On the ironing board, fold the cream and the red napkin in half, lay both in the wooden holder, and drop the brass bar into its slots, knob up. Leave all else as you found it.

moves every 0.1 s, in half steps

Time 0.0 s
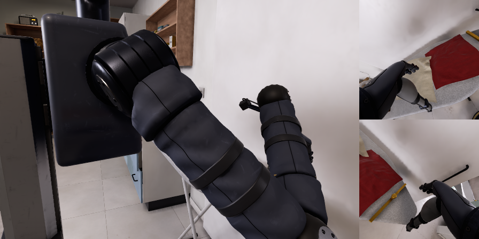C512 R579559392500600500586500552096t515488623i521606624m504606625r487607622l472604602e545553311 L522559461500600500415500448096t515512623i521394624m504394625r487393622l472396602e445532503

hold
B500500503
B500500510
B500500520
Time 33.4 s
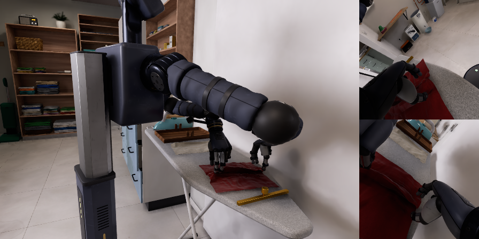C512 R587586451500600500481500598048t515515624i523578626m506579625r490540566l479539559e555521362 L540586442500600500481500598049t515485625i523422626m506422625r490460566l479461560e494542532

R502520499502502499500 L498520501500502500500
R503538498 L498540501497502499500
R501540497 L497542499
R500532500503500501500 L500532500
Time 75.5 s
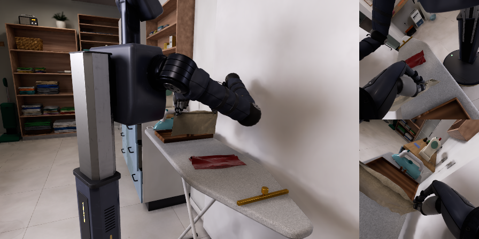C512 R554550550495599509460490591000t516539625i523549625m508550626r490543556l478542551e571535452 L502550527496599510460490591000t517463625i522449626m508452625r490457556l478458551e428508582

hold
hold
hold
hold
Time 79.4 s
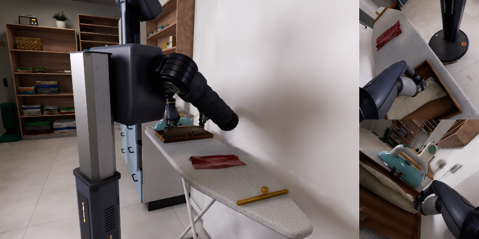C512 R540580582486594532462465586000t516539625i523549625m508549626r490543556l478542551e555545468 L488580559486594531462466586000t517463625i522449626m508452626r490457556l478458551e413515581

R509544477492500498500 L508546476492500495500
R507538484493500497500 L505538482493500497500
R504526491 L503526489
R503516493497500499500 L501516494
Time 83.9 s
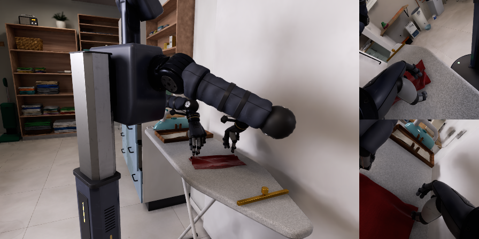C512 R568587498500600500476500597045t515517624i524577626m507577625r490540566l479539560e573529397 L522587487500600500476500597045t515483624i523423625m506423625r490460566l479461560e460534563

R499504498
hold
hold
hold
R497516499t500505500i500495500m500495500 L503516505500502500500t500495500i500505500m500505500
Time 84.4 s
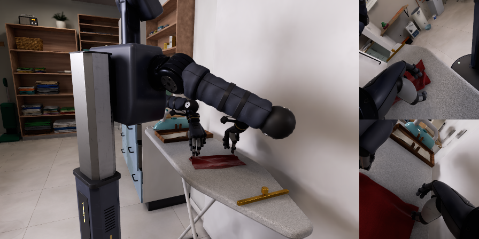C512 R568588498500600500476500597045t515517624i524577626m507577625r490540566l479539560e573529396 L522588486500600500476500597045t515483624i523423625m506423625r490460566l479461560e460534562

R496532500500502500500 L504534507
R497534499t500505500i500494500m500495500 L502534503500502500500i500505500
R499524498t500504500i500494500m500495500 L502524499t500496500i500505500m500505500
R500512493t500503500i500494500m500495500 L502514492i500505500m500505500
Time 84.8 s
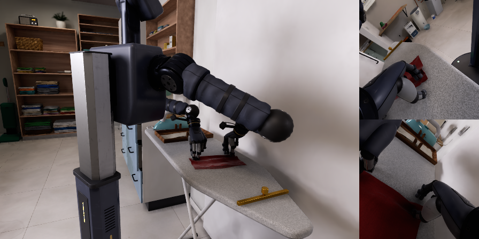C512 R567594498500600500477500597032t515523624i524569626m507570625r490540566l479539560e572532397 L523594487500600500477500597032t515477624i523430625m506430625r490460566l479461560e459537561

R503504486t500503500i500494500m500495500 L504506483t500497500i500505500m500505500
R504504481t500503500i500494500m500495500 L503504479t500497500i501505500m500505500
R505502478t500503501i500494500m500495500 L504504476t500497500i501504500m500505500
R504502481i500494500m500495500 L504502481t500497500i501503500m500504500
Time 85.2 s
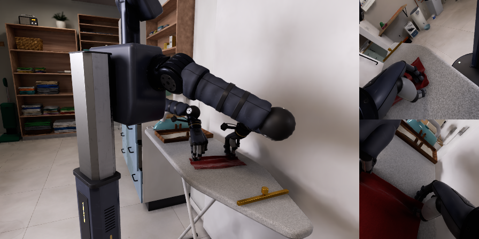C512 R568594494500600500477500597019t516529624i524562626m506564625r490540566l479539560e572530394 L524595482500600500477500597021t515474624i524440624m506437625r490460566l479461560e462538558

R503504486t500503501i500494500m500495500 L503502486t500497501i500502501m500504501
R502504492t499503500i500494500m500495500 L502502492t500496500i500502501m500504500
R502504492t499503501i500494500m500495500 L500502493t500495500i500502501m500504500
R502504492t499503500i500493499m500494499 L502504492t500493499i500503500m500505500
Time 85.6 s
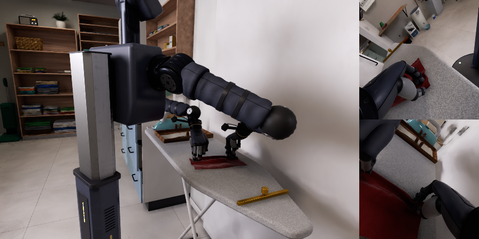C512 R568594492500600500477500597008t515534624i524556626m507558626r490540566l479539560e572528392 L524595480500600500477500597012t515470624i523444625m506442625r490460566l479461560e463538557

R504504491t500504500i500493499m500494500 L503502493i500503501
R502504492t500505500i500493499m500494500 L501502494t500495500i500503501m500504500
R502504492m500494500 L501502494t500495500i501503501m500504500
R501504494t500504500i499494498m500493499 Li501504500m500504500
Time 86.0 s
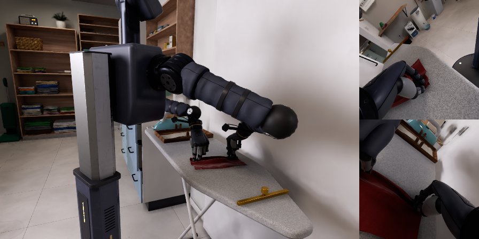C512 R569594491500600500477500597000t515538624i525551626m507553626r490540566l479539560e571528391 L524594479500600500477500597004t515467625i523449625m506446625r490460566l479461560e464538556

Rt500505500m500493499 Lt500494500i501504499m500504500
Lt500493500m500505500
Rt501511497i497494498m499494497r500500499l500500499 Lt500492499m500505500
Rt502520492i496490496m498490494r500500497l501500497 Lt500491499
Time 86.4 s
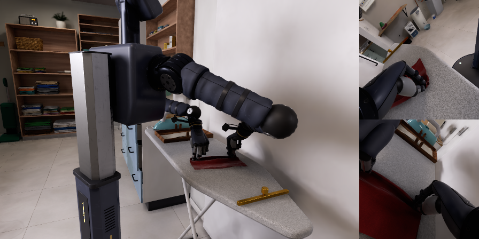C512 R569594491500600501477500597000t515538626i525550626m507551627r490540566l479539560e571527391 L524594479500600500477500597000t515465626i524452625m506451626r490460566l479461560e464538556

Rt503527488i495486494m497486492 Lt501490498i499500500m500502499
Rr500500497 Lt502481494i497504498m499506496r500500498l500499498
Rr500500497l501500497 Lt503473490i496509497m499510494r500500497l500500497
R499504498i493489495 Lt503471488i496511496m499511494l501500497
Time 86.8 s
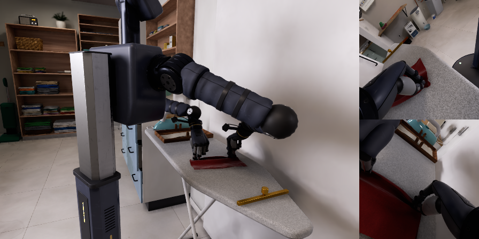C512 R569594491500600500477500597000t516539625i527548625m509550626r490540562l479539556e571527391 L524594479500600500477500597000t515458624i523452625m506454624r490460564l479461558e464538556

Rr500500497 Lr500500497l501500497
Rt502526489r500500497l500500498 Lr500500497
Ri496487494l500500498 Ll500500498
Rr500501498l500501498 L501500502t504478490r500500498l500500498
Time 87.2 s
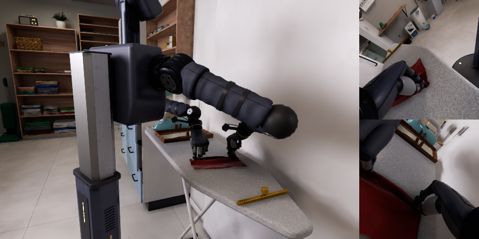C512 R569594491500600500477500597000t516539625i525548625m509550626r490540558l479539553e571527391 L524595479500600500477500597000t514457624i522453625m504455624r490460561l479461555e464539556

R500500500 L501488502t503489495i500501499m502499498r499500500l501500500e504488507
R500498500i494489495r500501499l500501499e504494502 L501476502t502510500i503483503m502484502r500500503l500500503
Rr499501499l500501499 L501470502t502520501i502475501m501475502r500500504
L500472504t500525501i502474501m501474502r500500504l500501503
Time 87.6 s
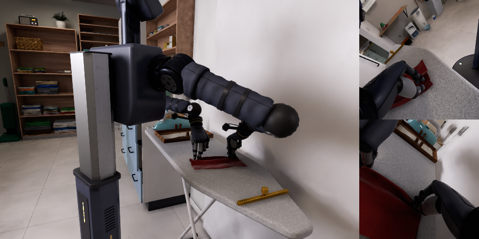C512 R569594491500600500477500597000t516539625i527547625m509550626r490541557l479540552e572527391 L524590479500600500477500597017t516469624i524437628m506437626r490460564l479461557e465536558

R499500498r499501499l500501499 L503478508i500484499m500483500l500500502
Rr500501499l500501499 L505484511i500491498m500491499r500500502l500500502
L507490512m500496500
Rr500502499 L509494514
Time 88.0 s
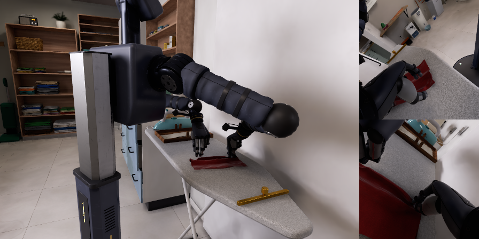C512 R569594491500600500477500597000t516539625i526547625m509550626r490542556l478541551e572526391 L525587481500600500477500597043t515482625i524425625m506424625r490460566l479461559e465534559

L506498510
L504500510
L502502506
L499502503
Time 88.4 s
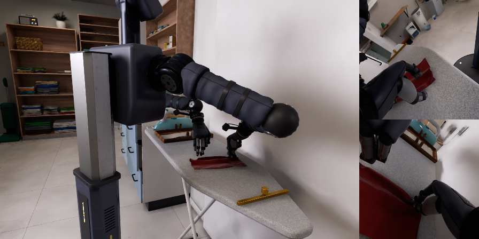C512 R569594491500600500477500597000t516539625i526547625m509550626r490543556l478542551e572526391 L526586484500600500477500597045t515483625i524424625m506423626r490460566l479461559e464533559

L498502501
hold
L500504500
hold
hold
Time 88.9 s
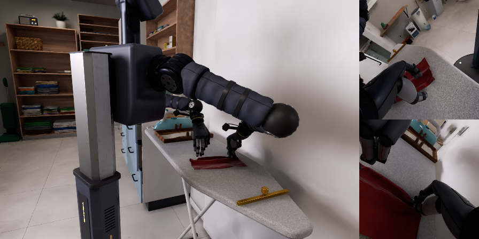C512 R569594491500600500477500597000t516539625i526547625m509550626r490543556l478542551e572526391 L526587484500600500477500597045t515483625i524424625m506423626r490460566l479461559e464534559

hold
Rt502527488 L502516499497500499500t500493500i500505500m500505500
Rm496486492 L506532498494500499500
Ri493489495 L504534500493500500500m500506500
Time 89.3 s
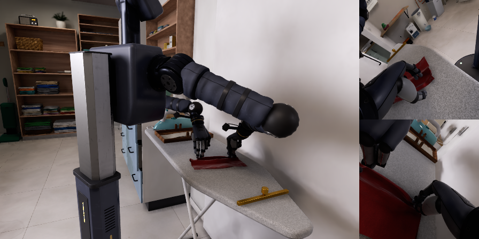C512 R569594491500600500477500597000t516539625i526547625m508550626r490543556l478542551e572526391 L527591484500600498477502597036t515479625i524427625m506427626r490460566l479461559e463536558

L502528499494500499500t500495500i500504500m500506500
L499518498494500499500t500495500i500504500m500506500
Ri498486494 L500510496t500495500i500504501m500506500
L501508494t500494500i500504501m500506500
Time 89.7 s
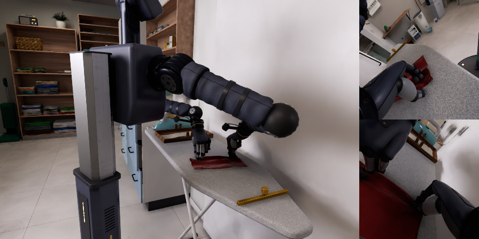C512 R569594491500600500477500597000t514540625i519550625m507549626r490543556l478542551e572526391 L527594483501600494477506597028t515476625i524432625m506434626r490460566l479461559e462539557

L502508492t500493500i500505500m500506500
L503508489t500492499i500507499m500506499
L501508487t500491499i500507499m500506499
L501508487t500491499i500506500m500505500
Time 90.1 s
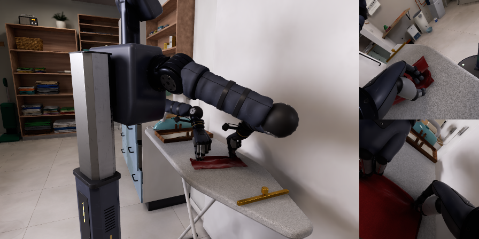C512 R569594491500600500477500597000t514539625i517550625m506548626r490543556l478542551e572527391 L528594481501600495477505597017t515472625i524439625m506441625r490460566l479461559e463539556

L503508489i500504500m500504500
L501508490t500493499i500505500m500504500
L501508490t500493499i500505500m500505500
L501508487t500492499i500505500m500505500
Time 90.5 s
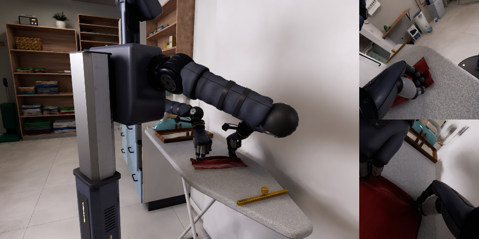C512 R569594491500600500477500597000t514539625i517550625m506548626r490543556l478542551e572527391 L528594480501600495477505597009t514468625i524444625m506446625r490460566l479461559e464540555

Li500505500m500505500
L500506493t501493500i500506500m500505500
Lt501493500i499506499
Lt501493500
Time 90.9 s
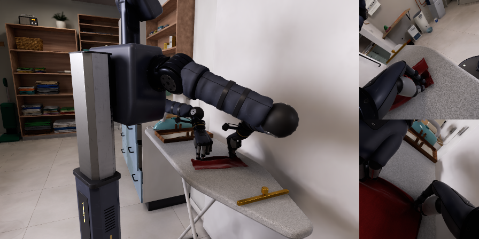C512 R569594491500600500477500597000t514539625i517550625m506548626r490543556l478542551e572526391 L529594478501600495477506597000t515464626i524450626m506451626r490460566l479461559e465540555

Lt500490499
Lt500489499
Lt501489496i499502499m500505497
Lt502478492i498507497m499510494r500499498l500499498
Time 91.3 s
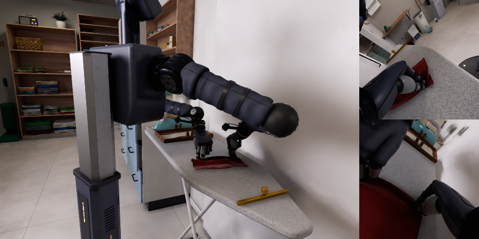C512 R569594491500600500477500597000t514539625i517550625m506548626r490543556l478542551e572526391 L528594478501600495477506597000t515462627i523453625m506450627r490460566l479461559e465540555

Lt503469488i496511495m498515492r500500497l501500497
Lt503468487i496511495m497515492
Lr500500497l501499498
Lr500500497l501500498
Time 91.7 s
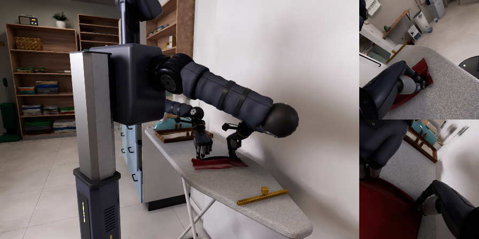C512 R569594491500600500477500597000t514539625i517550625m506548626r490543556l478542551e572526391 L529594478501600494477506597000t515461626i524456623m508450627r490460563l479461556e465540555

Li496508496l500500498
L497506499r500500497l500500498
R502492499500496500500t504527489 L497496499503496501500i496507497l500500498
R502482499500494500500m498488493 L498484497506492501500t503470488m497514492r500500497l500499498
